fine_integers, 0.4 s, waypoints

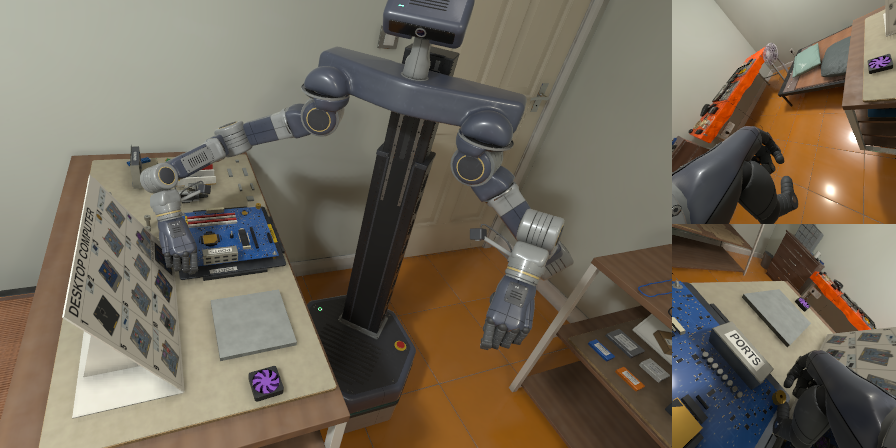R 470 -364 35, 0 -1 -100, 50 87 0, 9, tips 14 30 106, 18 64 108, 7 44 75, -10 41 66, -22 40 59. L 434 349 182, 0 0 -100, -100 1 0, 10, tips 18 -29 107, 17 -64 108, 6 -44 74, -10 -40 66, -22 -39 59. Base. Camera 1072 225 797, -77 -27 -58, -42 90 14
47036,-36405,3510,8120,30306,-72,910,1433,2969,10648,1768,6394,10778,659,4362,7459,-1005,4050,6571,-2161,3955,5901,43374,34925,18178,-22111,22285,4,969,1778,-2942,10658,1748,-6440,10818,650,-4382,7424,-991,-3988,6593,-2164,-3881,5933,0,0,0

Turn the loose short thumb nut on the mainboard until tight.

45863,-36730,3510,8078,30371,9,859,1779,3014,10629,1767,6362,10765,657,4364,7470,-1006,4053,6585,-2135,3952,5872,43255,34981,18192,-22108,22283,-8,990,1768,-2941,10659,1726,-6408,10806,647,-4392,7445,-998,-4077,6471,-2140,-3878,5927,-3,30,5
